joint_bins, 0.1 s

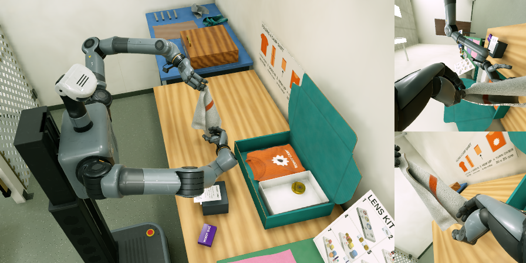R joints 86 37 -115 86 53 37 112, 539 138 150, -56 78 -26, 81 58 -1, 31, tips 17 24 123, 26 70 125, 6 71 124, -15 72 121. L joints 62 111 -45 121 157 -39 -101, 540 222 368, 72 -26 -64, 19 97 -18, 0, tips 18 -43 121, 25 -58 125, 6 -57 124, -13 -52 121. Torso joints 633. Base. Camera 296 -936 1214, 13 71 -69, 97 -23 -6

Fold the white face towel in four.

127 127 128 126 127 129 129 86 128 128 128 128 128 128 128 128 128 128 128 128 128 128 128 128 128 128 127 1 128 128 128 128 128 128 128 128 128 128 128 128 128 128 128 128
